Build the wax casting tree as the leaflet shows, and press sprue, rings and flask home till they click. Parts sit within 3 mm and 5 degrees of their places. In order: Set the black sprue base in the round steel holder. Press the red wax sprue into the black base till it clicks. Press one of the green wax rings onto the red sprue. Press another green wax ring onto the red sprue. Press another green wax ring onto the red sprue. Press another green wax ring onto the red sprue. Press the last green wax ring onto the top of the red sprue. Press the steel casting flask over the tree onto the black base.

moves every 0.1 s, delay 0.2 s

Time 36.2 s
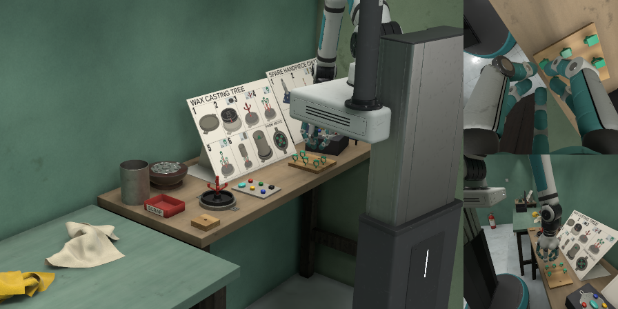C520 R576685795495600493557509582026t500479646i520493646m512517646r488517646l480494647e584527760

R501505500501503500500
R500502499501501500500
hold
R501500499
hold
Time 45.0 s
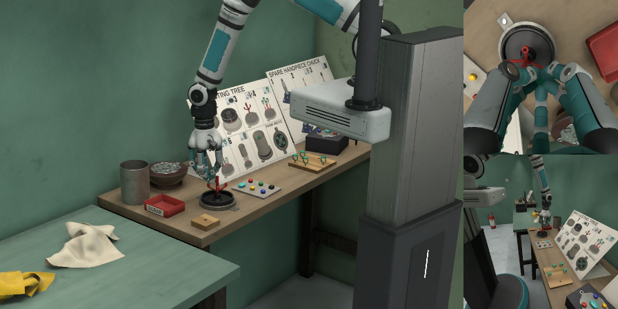C520 R484686727506600495421508561007t500486645i513496645m505509644r495509644l488497645e524533714

R502502500t500522486i470509477m484477478r516476478l530509476
R502500500t500508496i489503494m494491494r506491494l512503494
R502499500t500499500i500499500m500499500r501500500l500499500
R502499500m500501500r500501500
Rt500500499i500500499m500500499l500500499
Rt500500499i500500499m500500499r500500499l500500499
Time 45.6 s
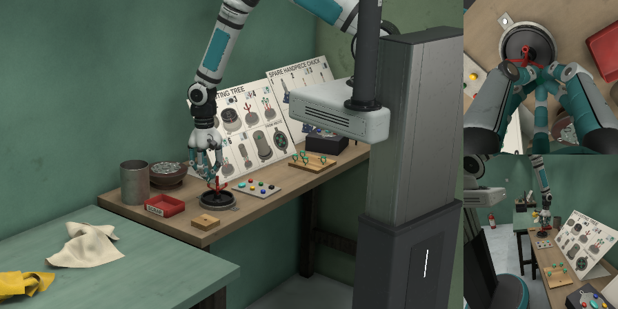C520 R484685727506600495421508561010t500485646i514496646m506510645r494510645l487496646e525532714

Ri500500499m500500499r500500499l500500499
Rt500500499
hold
Rl500501499
Ri500501500
R502498500
R502493500
R502486500t500499500i501500499m501501499r499501499l499499500
R506475504500501500500t500498500i502499500m501502500r499502500l498499501
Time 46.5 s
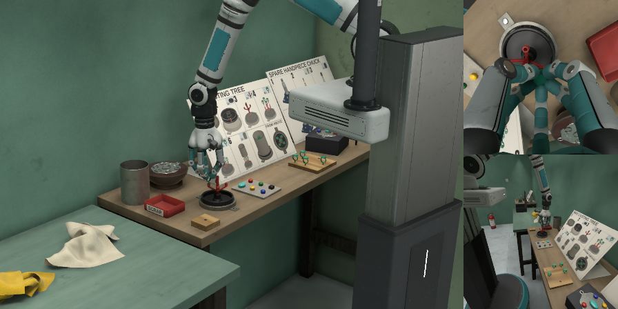C520 R484684727506600495421508561014t500483645i516496646m507511645r493512645l485496645e526531714

R514468509500503500500t500498501m503504501r497504501l496498501
R525469519500506500500t500498501i503498501m503504502r497504502l496498501
R536475527500509500500t500498501m503503502r497503502
R542483532499512500500i502499501m502502501l498499501
R544491533500515499500m502502501
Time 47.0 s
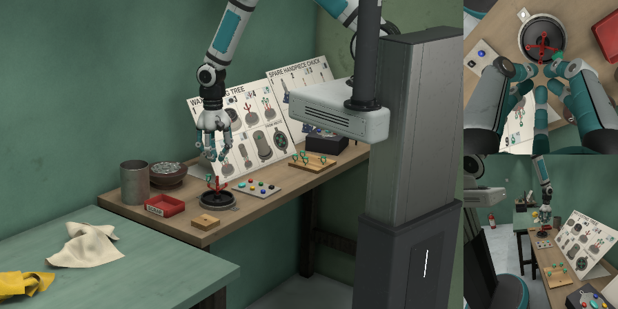C520 R494670735505600495427507568022t500480646i519494646m511515646r489516646l481494646e537519717

R544496533500518499500r499501500
R544498533500520500500
R545501534500521500500
R545502534501521499500
R545504533501521499500
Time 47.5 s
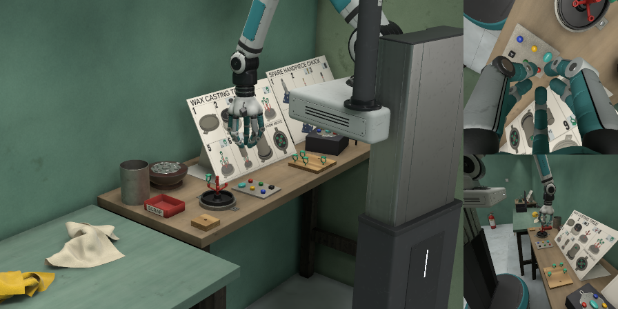C520 R516668752503600492451508587025t500480646i520494647m512517647r488517646l480494647e548514726

R544505533500521499500
R545506533500521499500
R545506534501521500500
R545507533501521500500
R544508533500521499500
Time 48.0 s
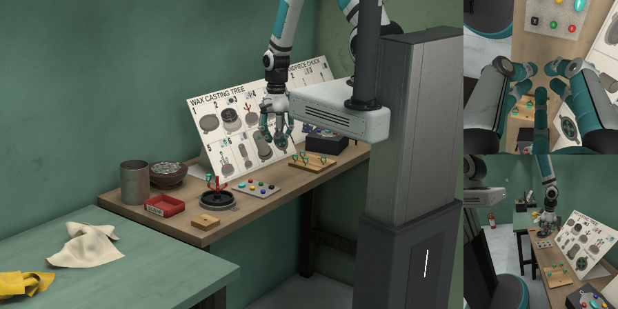C520 R542671773500600492494508599026t500480646i520494647m512517647r488517646l480494647e564516742

R543509533500521499500
R543510532501521499500
R543511532501521499500
R543512532501521500500
R540515530501519500500
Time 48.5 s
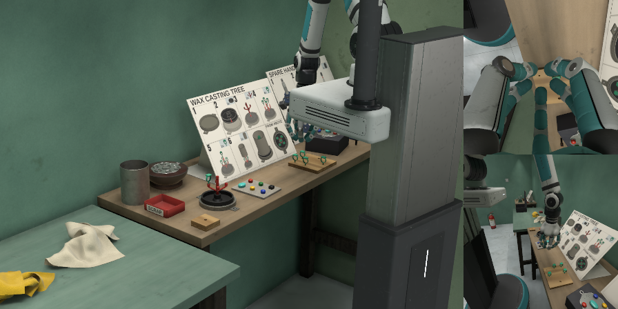C520 R566677791497600492534509594026t500480646i520494647m512517647r488517646l480494647e579522755

R536517527500517499500
R529518522500514499500
R521517515501510500500
R511514507501507500500
R504510502501504499500
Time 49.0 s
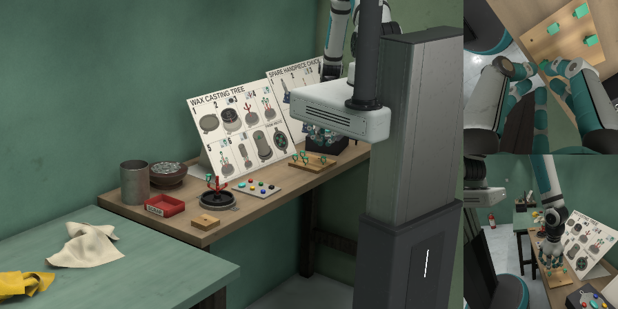C520 R583685804495600493559509580026t500480646i520494647m512517647r488517646l480494647e589531763

R501505500
R500502500
R500500499500500500500
hold
R501499499
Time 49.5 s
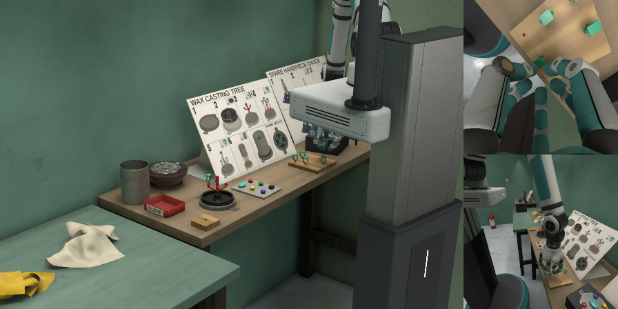C520 R584690806495600494563508577026t500480646i520494647m512517647r488517646l480494647e591535766

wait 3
R499500498
hold
hold
R500499499
hold
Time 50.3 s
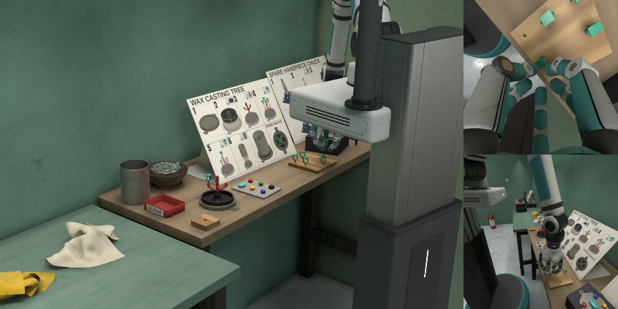C520 R584690806495600494563508577026t500480646i520494647m512517647r488517646l480494647e591535766

hold
R498503498500501500500
R496507497501502500500
R497513497501502500500
R498516498
R499514498
R500508499t500501500i498500500m499498500r501499500l502500500
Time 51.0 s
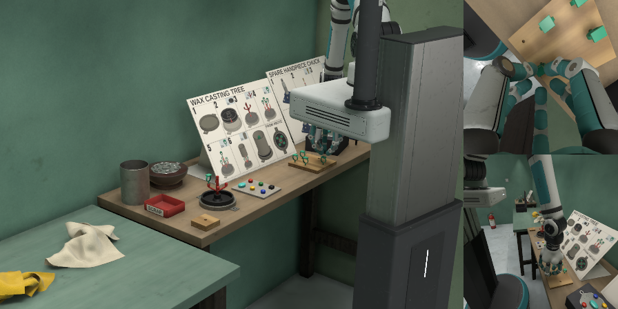C520 R583694805495600494565508576026t500480646i520494647m512517647r488517646l480494647e590538767

R500504499t500505500i495501500m497496500r502496500l505501500
R500502500m497496500l505502500
Rt500505500i495502500m497496500r503496500l506502500
Rt500505500i495502500m497495500r503496500l506502500
Rt500505500i495502500m497495500r503496500l504501500
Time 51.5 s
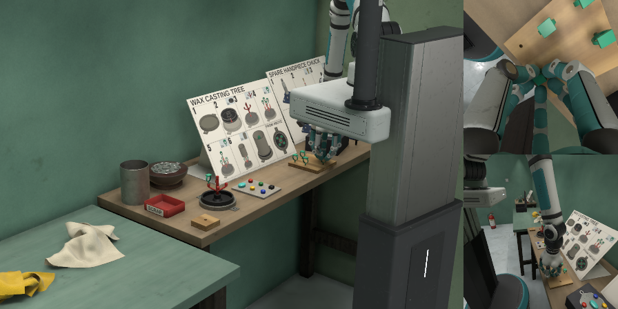C520 R583698805495600494565508576018t500484646i516495647m510514647r490514647l484495647e589542769

Rt500501499i497501498m498498498r501498499l503501498
Rt500512492i482506488m489485488r510486489l519506487
Rt500523483i468510474m481474474r519474475l533510473
Rt500529477i461512463m478468465r522468465l540512462
Rt500528478i462510465m480469468r520470468l539511464
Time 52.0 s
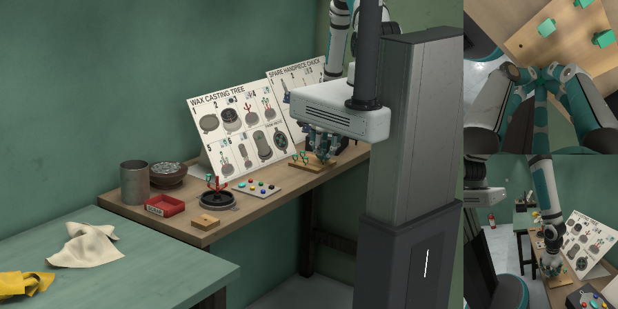C520 R583698805495600494565508576009t500487646i513497646m506511645r494511645l488497646e589542769

R500498499r519470469l538510464
R500494499m482470470r519471470l538509465
R500487498
R495478494500499501500
R487471489500496500500
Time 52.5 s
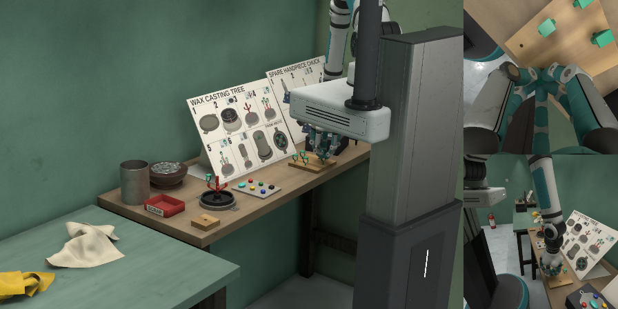C520 R583697805495600494565508576008t500487646i513498646m505510645r494510644l488497646e589541768

R477471482500493500500
R468474475500490500500
R463479472499486500500i462508465r518470470l539509464
R462483471499482500500
R462486470500480500500m483470471r518471471
